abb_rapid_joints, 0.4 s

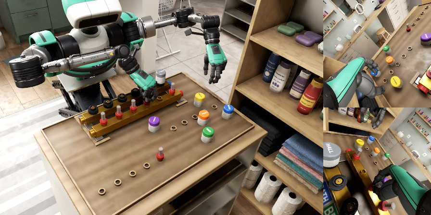R joints 129 29 -93 114 79 -68 60, 481 53 959, 2 1 -100, 86 51 2, 4, tips 16 37 122, 22 52 122, 7 60 124, -10 43 56, -22 42 51. L joints 136 70 -97 98 97 -73 11, 573 306 1023, 0 -1 -100, -94 33 0, 47, tips 15 -16 124, 24 -78 125, 6 -78 125, -10 -40 66, -21 -39 59. Torso joints 131. Base. Camera 1216 -487 1707, -57 49 -66, 60 80 6
T_ROB_R: MoveAbsJ [129.3,29.3,-92.9,114.3,79.4,-68.1,60.0], vmax, fine, tool0;
T_ROB_R: g_MoveTo 3.7;
T_ROB_R: Set_thumb [16.2,37.4,122.3];
T_ROB_R: Set_index [22.5,52.4,122.2];
T_ROB_R: Set_middle [6.7,59.8,123.7];
T_ROB_R: Set_ring [-10.2,43.4,55.6];
T_ROB_R: Set_little [-21.9,41.9,51.1];
T_ROB_L: MoveAbsJ [136.4,70.1,-96.9,98.4,97.4,-73.1,10.6], vmax, fine, tool0;
T_ROB_L: g_MoveTo 47.4;
T_ROB_L: Set_thumb [15.4,-15.6,124.2];
T_ROB_L: Set_index [23.9,-78.2,125.4];
T_ROB_L: Set_middle [6.3,-77.7,125.3];
T_ROB_L: Set_ring [-9.6,-40.3,65.9];
T_ROB_L: Set_little [-21.0,-39.2,59.5];
Set_torso [130.8];
Set_base [0.0,0.0,0.0];

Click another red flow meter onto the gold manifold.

T_ROB_R: MoveAbsJ [129.3,29.4,-92.4,113.8,80.7,-68.9,59.1], vmax, fine, tool0;
T_ROB_R: g_MoveTo 0.0;
T_ROB_R: Set_thumb [18.7,65.2,108.8];
T_ROB_R: Set_index [20.7,44.0,118.5];
T_ROB_R: Set_middle [4.9,44.1,116.8];
T_ROB_R: Set_ring [-10.4,43.7,55.3];
T_ROB_R: Set_little [-21.2,41.0,51.7];
T_ROB_L: MoveAbsJ [136.5,70.0,-96.9,98.3,97.4,-73.2,10.7], vmax, fine, tool0;
T_ROB_L: g_MoveTo 47.5;
T_ROB_L: Set_thumb [15.7,-15.5,124.1];
T_ROB_L: Set_index [23.9,-78.6,125.0];
T_ROB_L: Set_middle [6.2,-78.4,125.5];
T_ROB_L: Set_ring [-9.6,-40.3,65.7];
T_ROB_L: Set_little [-20.8,-39.3,59.5];
Set_base [0.0,-0.1,0.0];
